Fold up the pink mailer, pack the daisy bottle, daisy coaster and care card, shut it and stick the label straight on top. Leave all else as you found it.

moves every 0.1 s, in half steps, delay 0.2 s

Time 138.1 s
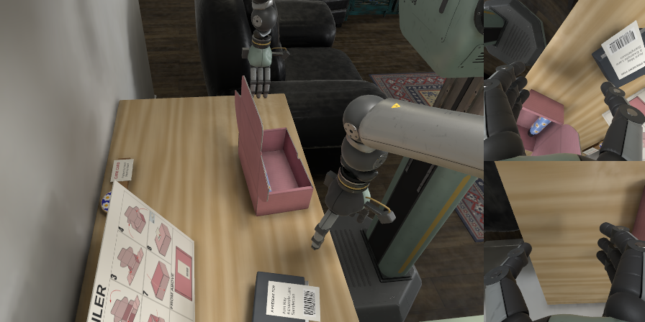C546 R518678519496600499512500401097t500442645i523557647m500557647r477557647e556570573 L558666364500600500426500433108t500564645i523438647m500438647r477439647e591562309

B502500500
B508500500
B518500500
B527500500
B535500500
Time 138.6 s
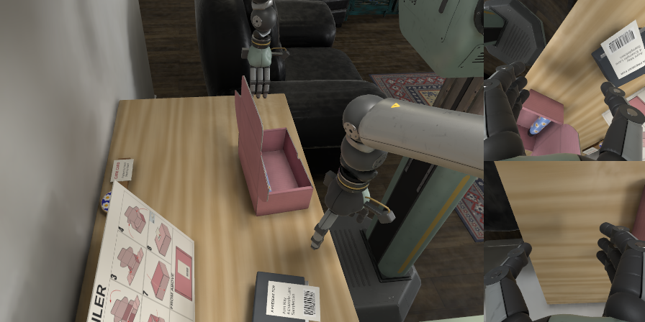C546 R517678519495600499512500401097t500442645i523557647m500557647r477557647e555570573 L557666364500600500426500433108t500564645i523438647m500438647r477439647e590562308

B542500500
B547500501
B550500501
R506496500 B553500500
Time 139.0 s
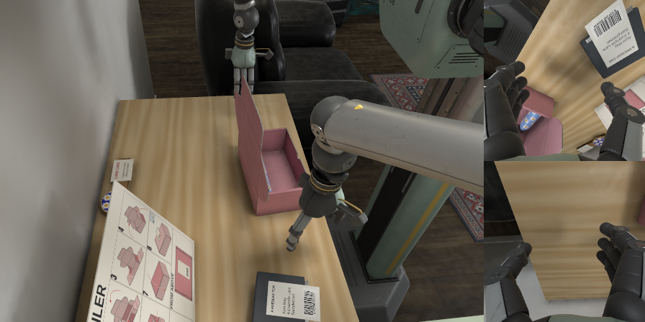C546 R502678517495600499512500401097t500442645i523557647m500557647r477557647e540571571 L542666362500600500426500433108t500564645i523438647m500438647r477439647e575562307

B553500500
B551500500
B549500500
B545500500
